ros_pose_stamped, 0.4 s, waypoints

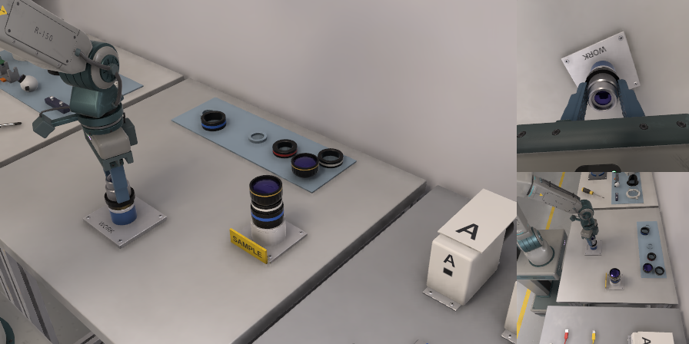R 389 36 73, 0 0 -100, 30 95 0, 39. Camera -23 -741 683, 56 59 -58, 70 -72 -6
pose: {position: {x: 0.3894, y: 0.0363, z: 0.0728}, orientation: {x: -0.152, y: -0.988, z: 0.000, w: 0.001}}
gripper: {position: 0.0389}

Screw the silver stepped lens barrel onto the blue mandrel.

pose: {position: {x: 0.3890, y: 0.0360, z: 0.0634}, orientation: {x: -0.206, y: -0.979, z: -0.001, w: -0.001}}
gripper: {position: 0.0324}
